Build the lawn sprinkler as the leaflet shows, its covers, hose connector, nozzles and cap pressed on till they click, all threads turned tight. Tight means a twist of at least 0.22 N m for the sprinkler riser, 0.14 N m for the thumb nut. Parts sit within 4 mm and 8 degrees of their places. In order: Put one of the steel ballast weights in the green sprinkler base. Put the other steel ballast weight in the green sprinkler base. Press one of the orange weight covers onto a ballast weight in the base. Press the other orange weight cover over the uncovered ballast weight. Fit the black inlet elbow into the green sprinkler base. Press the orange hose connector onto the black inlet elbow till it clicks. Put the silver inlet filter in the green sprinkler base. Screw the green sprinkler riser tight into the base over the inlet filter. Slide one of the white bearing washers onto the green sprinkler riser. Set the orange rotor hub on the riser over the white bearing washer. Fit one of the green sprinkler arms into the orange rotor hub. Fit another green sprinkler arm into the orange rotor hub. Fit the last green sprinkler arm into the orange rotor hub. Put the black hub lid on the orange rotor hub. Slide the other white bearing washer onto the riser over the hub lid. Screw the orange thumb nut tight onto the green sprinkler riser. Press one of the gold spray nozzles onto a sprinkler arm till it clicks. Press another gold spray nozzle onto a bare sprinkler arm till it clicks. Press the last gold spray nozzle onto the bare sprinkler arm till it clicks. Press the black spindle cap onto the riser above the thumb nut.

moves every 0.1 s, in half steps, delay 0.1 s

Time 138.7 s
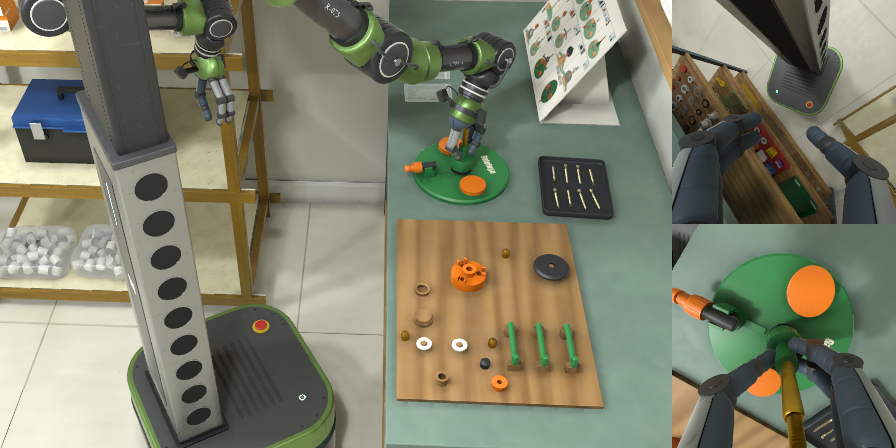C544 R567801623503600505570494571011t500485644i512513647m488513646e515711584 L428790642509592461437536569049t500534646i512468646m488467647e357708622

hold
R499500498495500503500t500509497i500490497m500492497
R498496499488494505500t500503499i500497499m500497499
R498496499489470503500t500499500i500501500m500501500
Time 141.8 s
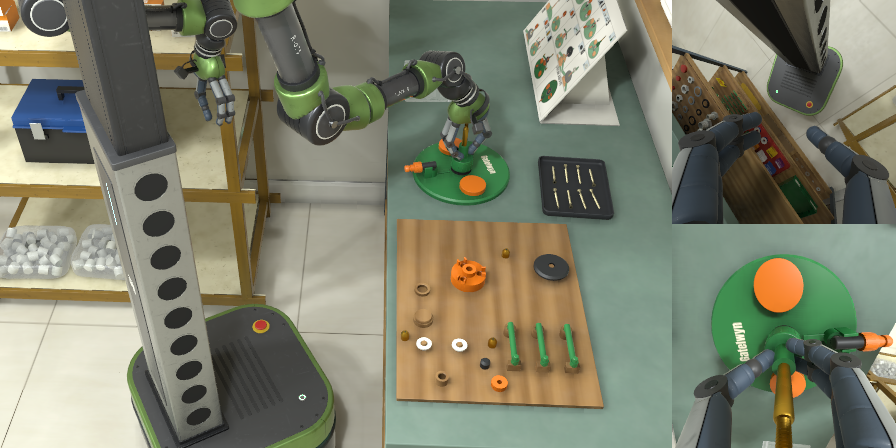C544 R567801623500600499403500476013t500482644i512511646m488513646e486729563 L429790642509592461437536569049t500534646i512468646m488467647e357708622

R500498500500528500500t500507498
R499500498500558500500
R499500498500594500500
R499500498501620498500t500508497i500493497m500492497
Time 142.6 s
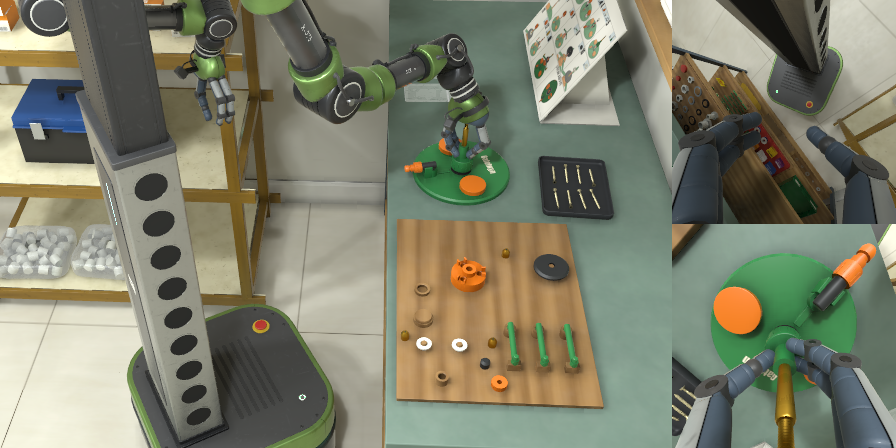C544 R567801623500600501424499565012t500483644i512511646m488514646e493725573 L428790642509592461437536569049t500534646i512468646m488467647e357708622

R501498498498646499500t500510496i500491496m500490496
R501498498498646501500t500511496i500490496m500489496
R499498498499646502500
R499498496499644502500
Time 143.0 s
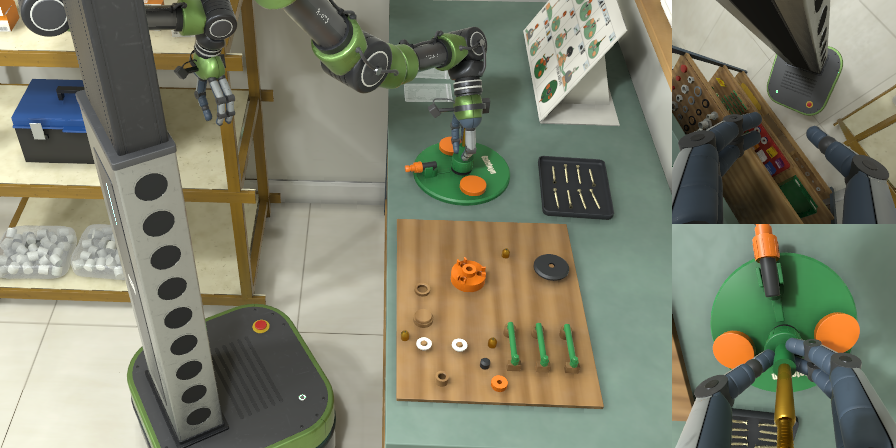C544 R567801623501600500496500600012t500483644i512511646m488513646e506716584 L428790642509592461437536569049t500534646i512468646m488467647e357708622

R497498495499632502500
R497498495499614502500
R497498497501578502500
R497498497t500510497i500492497m500491497
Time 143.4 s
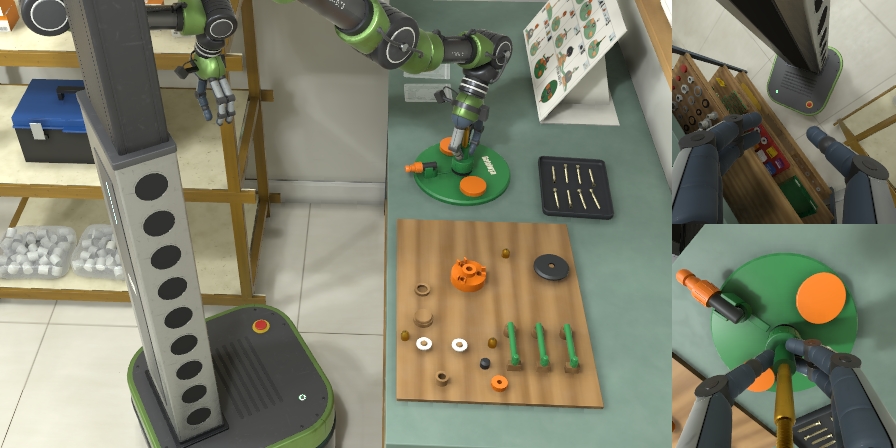C544 R567801623501600499563500578012t500483644i512510646m488513646e518706588 L429790642509592461437536569049t500534646i512468646m488467647e357708622

Rt500508497i500493497m500492497
Rt500507498i500494498m500493498
hold
hold
R498498499500498500500t500504499i500497499m500496499
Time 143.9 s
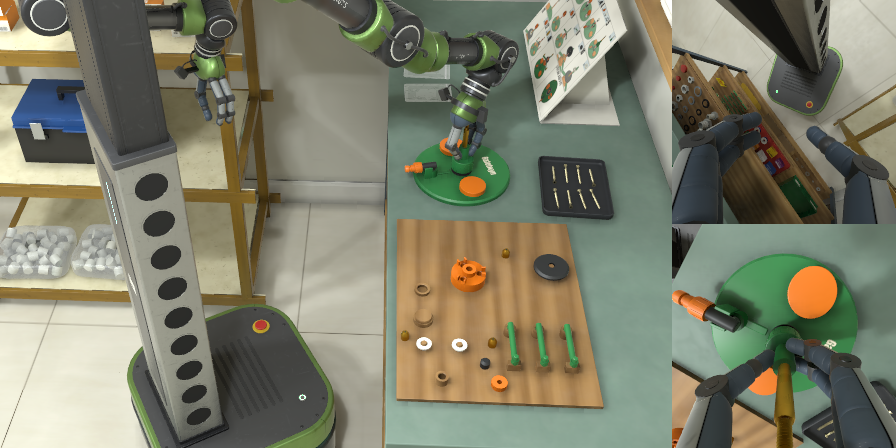C544 R567801623500600500571500570013t500483644i512511646m488514646e520705588 L428790642509592461437536569049t500534646i512468646m488467647e357708622

R498498499500492500500t500500499i500499500m500499500
R499498498501470498500t500499500i500501500m500501500
R499498498501442498500t500498500i500503500m500503500
R499500498500406500500t500497500i500504500m500504500
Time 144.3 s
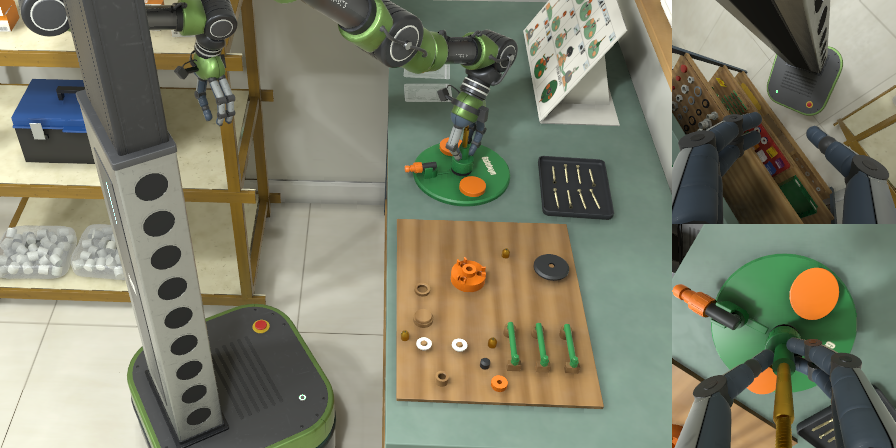C544 R567801623500600500565500576015t500481644i512512646m488515646e519705588 L429790642509592461437536569049t500534646i512468646m488467647e357708622

R498498499500380500500
R498500499500364500500
R499498498498358499500i500506500m500503500
R499498498498356499500t500500501
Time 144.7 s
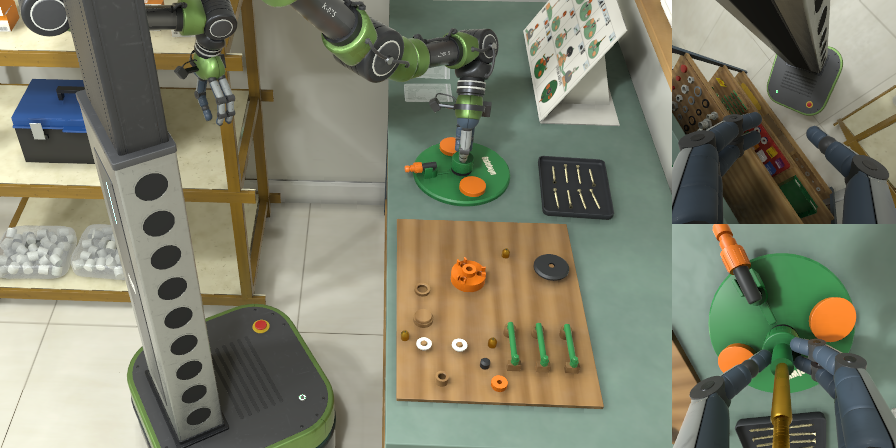C544 R567801623500600501505499600022t500478644i512516646m488518646e511712586 L429790642509592461437536569049t500534646i512468646m488467647e357708622

R499498498499356498500
R499498496499356498500
R499498498499356498500
R499498498500356500500m500501500
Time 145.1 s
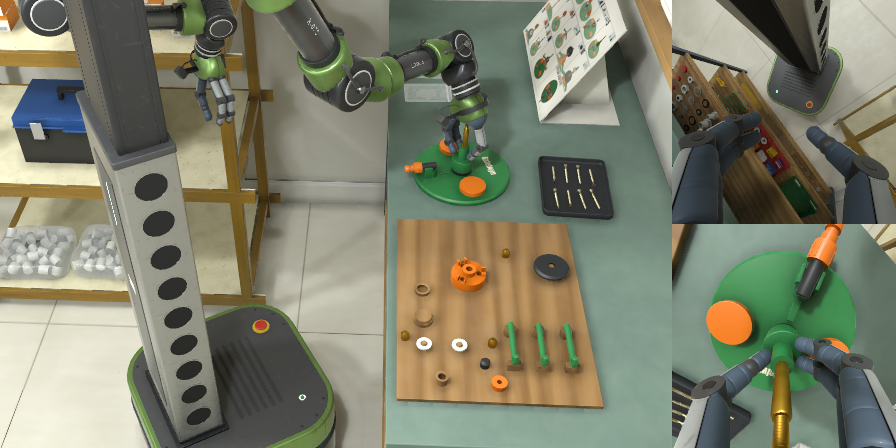C544 R568801623500600500430500572025t500478645i512521646m488520646e498722578 L428790642509592461437536569049t500534646i512468646m488467647e357708622

R499498498500358500500
R499498498501368498500t500499500i500501500
R501498498501388496500t500503500i500496500m500496500
R501498498501424496500t500504500i500495500m500495500
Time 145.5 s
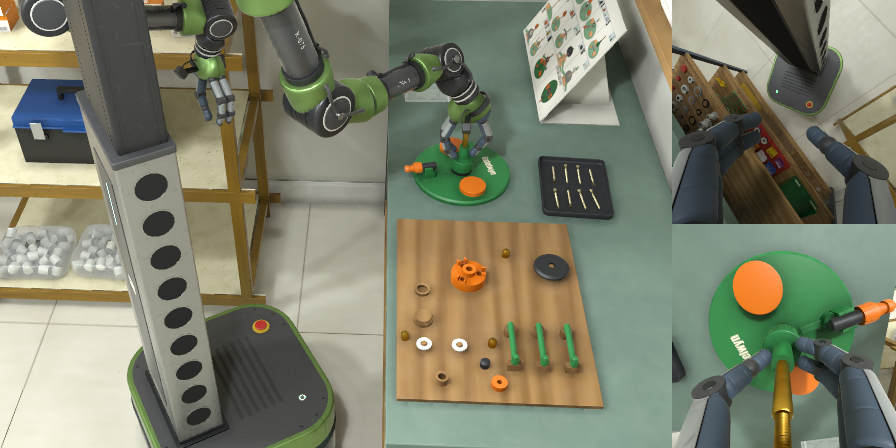C544 R567801623499600499400499501026t500478645i512521647m488521647e489728567 L428790642509592461437536569049t500534646i512468646m488467647e357708622

Rt500504500
Rt500504500i500495500m500495500
Rt500499500i500495500m500495500
R498500499i500495500m500495500
